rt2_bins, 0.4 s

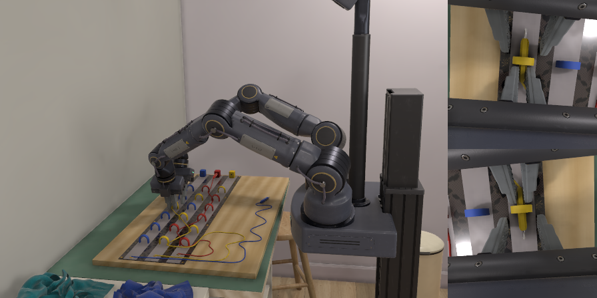R 606 -78 843, 1 37 -93, 100 -2 1, 41. L 607 -34 842, 0 -37 -93, -100 2 -1, 10. Base. Camera 64 1595 1478, 20 -95 -25, -98 -20 -3

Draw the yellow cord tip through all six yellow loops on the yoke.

0 128 129 127 128 128 128 246 128 128 128 128 128 128 253 128 128 128
